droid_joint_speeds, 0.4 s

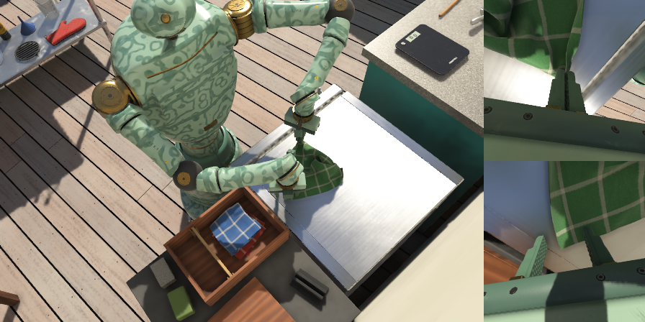R joints 72 -3 -64 61 99 -120 -46, 528 34 24, -6 6 -100, 61 79 1, 53. L joints 105 52 -117 123 103 -76 25, 406 208 37, 3 -8 -100, -92 -38 0, 2. Torso joints 307. Base. Camera 901 -306 1177, -43 23 -87, 62 77 -10

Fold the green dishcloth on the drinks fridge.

[-0.01, 0.00, 0.00, 0.01, -0.01, 0.01, -0.01, 0.52, 0.00, 0.00, 0.00, 0.00, 0.00, 0.00, 0.00, 0.98, 0.000, 0.000, 0.000, 0.000]
